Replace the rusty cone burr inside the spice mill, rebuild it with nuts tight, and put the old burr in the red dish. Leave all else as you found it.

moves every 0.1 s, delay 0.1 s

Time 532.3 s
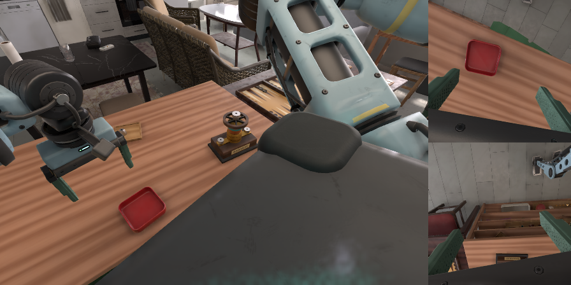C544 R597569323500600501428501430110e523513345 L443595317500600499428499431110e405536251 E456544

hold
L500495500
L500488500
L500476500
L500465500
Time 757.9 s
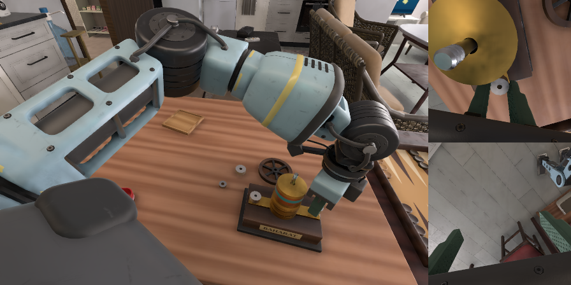C542 R584564125500600500423500564110e619523193 L558606312500600500572500570024e486529332 E540542

hold
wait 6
L500500500
L500501500
hold
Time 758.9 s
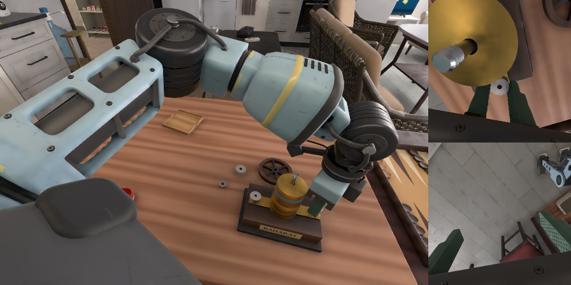C542 R584564125500600500423500564110e619523193 L557606312500600500572500570024e486529332 E540542

hold
L499500499
L499501499
L500502500
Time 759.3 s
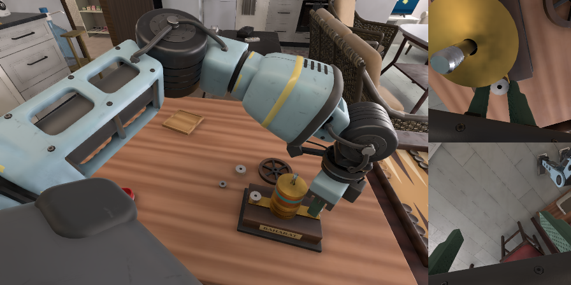C542 R584564125500600500423500564110e619523193 L557607312500600500572500569024e486529332 E540542

L500504500
L501504500
L500504500
L500500500
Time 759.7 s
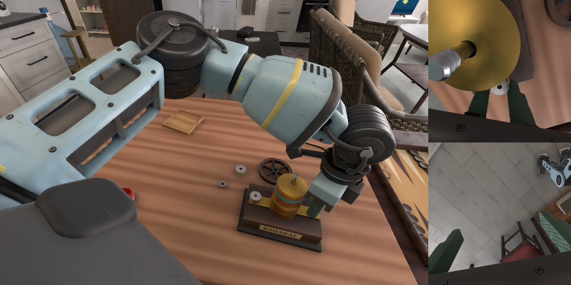C542 R584564125500600500423500564110e619523193 L557608312500600500572501570024e486530332 E540542

hold
hold
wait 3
L500500500500523499500
L500500500501545500500
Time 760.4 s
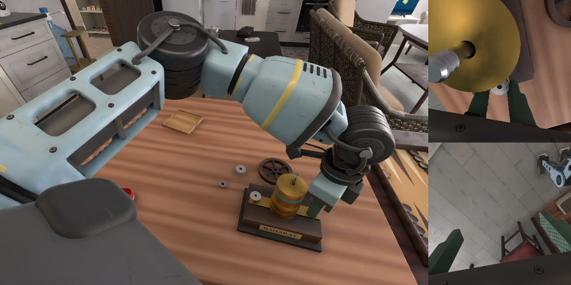C542 R584564125500600500423500564110e619523193 L557608312500600500572500570024e486530332 E540542

L500500500501552500500
L500500500501553499500
L500500500500553500500
L500500500500553500500
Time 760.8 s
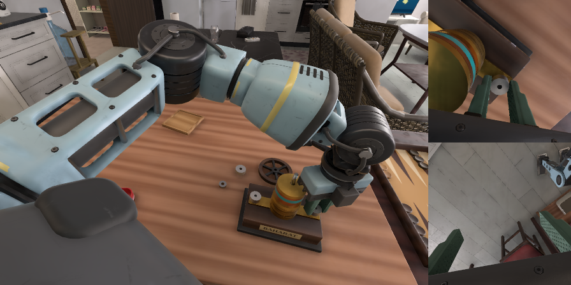C542 R584564125500600500423500564110e619523193 L557608312500600500600500505024e486533333 E540542

L500500500500553500500e499503501
L500500500501553500500
L500500500501553500500
L500500500501553500500
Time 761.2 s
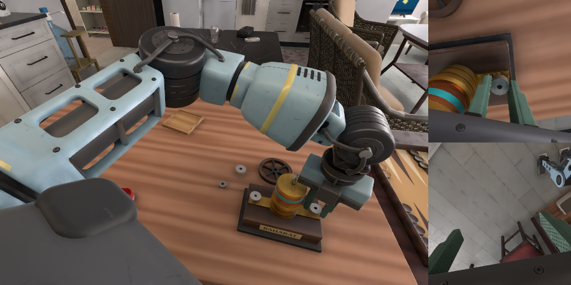C542 R584564125500600500423500564110e619523193 L557608312500600500574500432024e485535333 E540542

L500500500501553500500
L500500500501553500500e501502500
L500500501501553500500
L500500501501554500500
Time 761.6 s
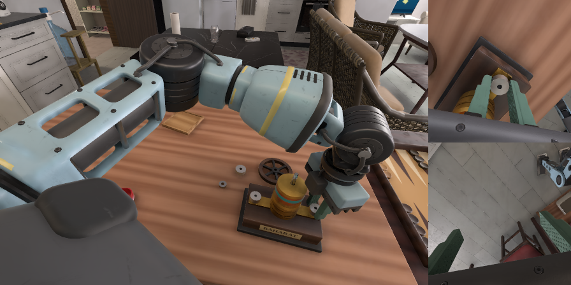C542 R584564125500600500423500564110e619522193 L557608311500600500503500400024e485537334 E540542

L500500501502554500500
L500500501502553500500
L500500501501553500500e500500500
L500500501501553500500
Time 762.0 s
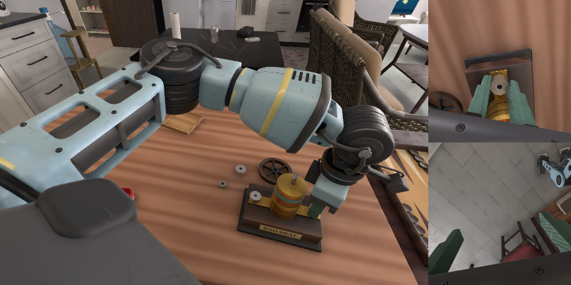C542 R584564125500600500423500564110e619522193 L557608311500600500431500428024e485539334 E540542

L500500501501553500500
L500500501501553500500
L500500501501553500500
L500500501501554500500
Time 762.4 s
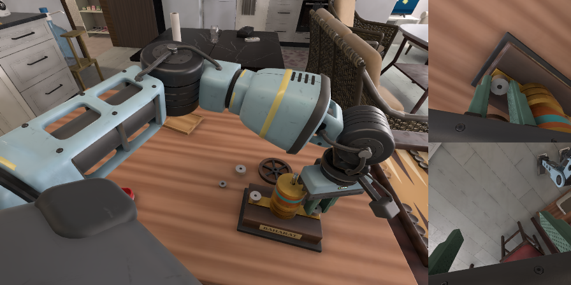C542 R584564125500600500423500564110e619522193 L557608311500600500400500499024e485540334 E540542

L500500501501554500500e500500500
L500500501501553500500
L500500501501553500500
L500500501501553500500
